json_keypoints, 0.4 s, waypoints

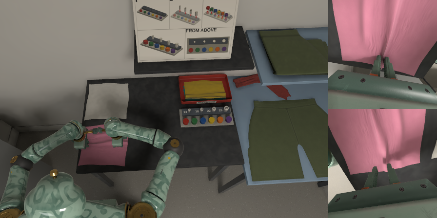R 511 -110 44, 0 0 -100, 100 -1 0, 27. L 520 84 14, 0 -1 -100, -100 0 0, 11. Base. Camera 100 -313 1197, 46 -3 -89, -6 -100 0
{"right": {"points": [511.2, -109.9, 164.2, 487.8, -109.7, 44.1, 534.9, -110.0, 44.2]}, "left": {"points": [520.3, 84.6, 133.6, 504.9, 83.6, 13.7, 535.4, 83.6, 13.6]}, "base": [0.0, 0.0, 0.000]}

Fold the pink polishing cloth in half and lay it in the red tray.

{"right": {"points": [511.3, -109.9, 163.9, 488.0, -109.8, 43.8, 535.1, -110.1, 43.9]}, "left": {"points": [519.1, 84.8, 134.1, 504.6, 83.7, 14.1, 532.8, 83.6, 14.0]}}
